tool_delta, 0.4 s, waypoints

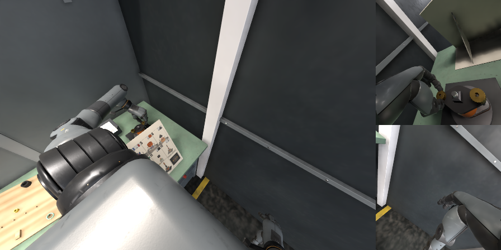R 308 708 -16, 0 100 1, 64 -1 77, 96, tips 17 -13 122, 29 106 123, 6 107 125, -18 107 121. L -297 643 536, 6 100 1, -99 6 11, 6, tips 14 -31 122, 25 -62 124, 6 -44 67, -13 -40 59. Base. Head 40 52. Camera 1543, 0 78 62, 100 0 0

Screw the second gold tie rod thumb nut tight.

R500500500t500500500i500500500m500500500r500500500 L499499500500502531494t508470487i498531485m500499496r500499499 B500500500
